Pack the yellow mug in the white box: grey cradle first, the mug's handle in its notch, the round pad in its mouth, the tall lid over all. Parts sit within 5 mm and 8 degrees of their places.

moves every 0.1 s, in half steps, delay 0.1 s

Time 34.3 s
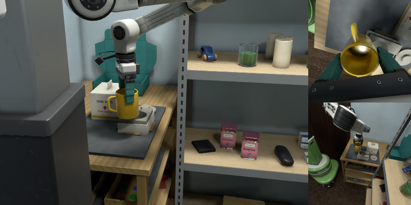C521 R476602521500600500473500596081e545506496

R508496520502568501500
R507496519500568500500
R505494521500568500500
R505494521500568500500e504522491
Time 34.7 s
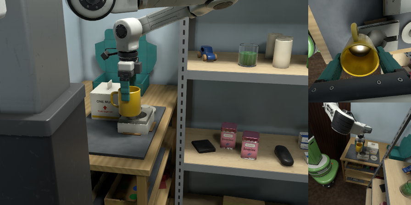C521 R478601526500600500530500595081e547510493

R508496520501568498500
R508496520501568498500
R507496522500568500500
R508494520500568500500
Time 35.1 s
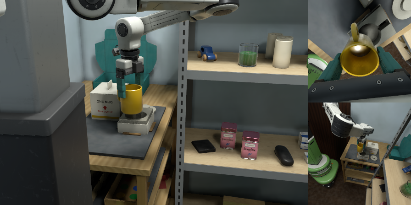C521 R479600530500600500569500573081e547514492

R507496519500568500500
R508496520502568501500
R508496520502568501500
R507500519500566500500
